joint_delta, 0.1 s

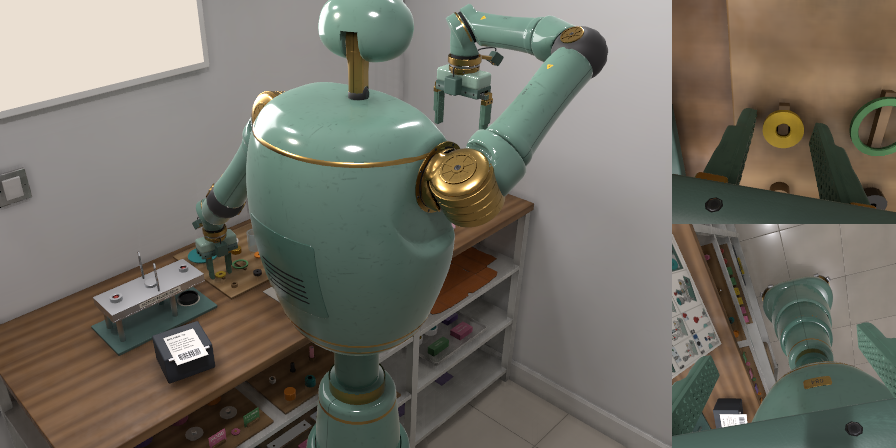R joints 123 8 -97 95 -90 103 -129, 347 26 581, 0 0 -100, 0 -100 0, 110. L joints -14 34 45 43 59 -74 36, 75 665 27, 0 0 -100, 99 -17 0, 43. Torso joints 568. Base. Camera -783 -835 1113, 58 66 -48, 74 -67 -3

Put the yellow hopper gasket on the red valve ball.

L496497501508501496504478
